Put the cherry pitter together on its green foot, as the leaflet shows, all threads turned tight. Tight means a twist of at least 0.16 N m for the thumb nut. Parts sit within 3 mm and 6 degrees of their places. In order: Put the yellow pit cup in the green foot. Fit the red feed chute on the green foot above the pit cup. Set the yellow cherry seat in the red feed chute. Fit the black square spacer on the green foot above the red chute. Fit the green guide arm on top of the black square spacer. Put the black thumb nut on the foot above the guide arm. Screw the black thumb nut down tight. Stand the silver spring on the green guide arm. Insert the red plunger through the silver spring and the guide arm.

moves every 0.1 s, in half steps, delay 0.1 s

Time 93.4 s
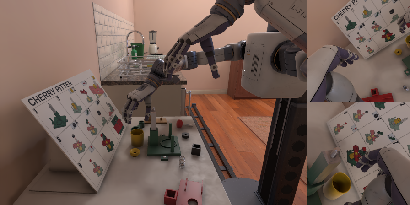C519 R484575419485598487426480435070t515504624i523589625m506589625r490540566l478539560e545532516 L525521370500600500600500500096t515512623i521394624m504394625r487393622l472396602e607522338

R499512490
R498500499500498500500
hold
R500500500500500500500
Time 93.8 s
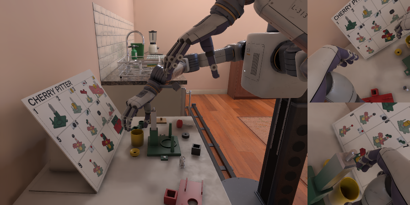C519 R484579415485598486428479433070t515504624i523589625m506589625r490540566l478539560e547534512 L525521371500600500600500500096t515512623i521394624m504394625r487393622l472396602e607522338

hold
hold
R499516502t500501500i500499500
R499534502t501513500i500493500m500494499r500500499l501500499
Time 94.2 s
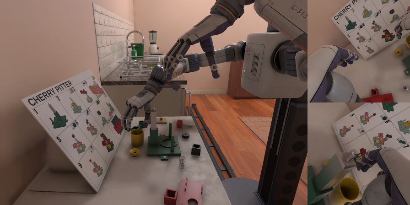C519 R484579415485598486428479433070t515504624i523589625m506589625r490540566l478539560e547534512 L525521370500600500600500500096t515512623i521394624m504394625r487393622l472396602e607522338

R500540500t500504500i500496500m500496500r500500501l501500500
R500532500t501517499i500491500m500491499r500500499l501500499
R500520500t500497499i500501500m500500501r500500501l500500501
Rt500496500
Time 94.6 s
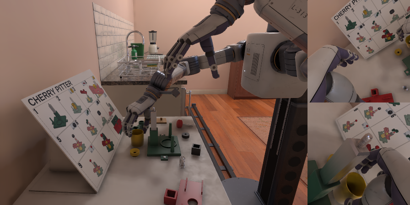C519 R484585415485598486428479433056t515512625i523584625m506584625r490540566l479539559e547538511 L525521370500600500600500500096t515512623i521394624m504394625r487393622l472396602e607522338

R500500500
Ri500501500
hold
Rt500505500i500495500m500495499
hold
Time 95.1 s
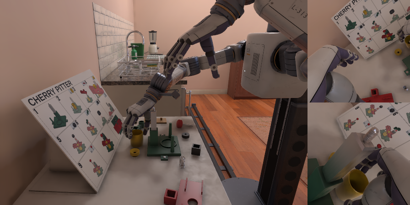C519 R484586415485598486428479433061t515509625i523585625m506585626r490540566l479539560e548538511 L525521370500600500600500500096t515512623i521394624m504394625r487393622l472396602e607522338

Ri500495500m500495500
Rt500504500i500495500m500495500
Rt500504500i500495500m500495500
Ri500495500m500495500
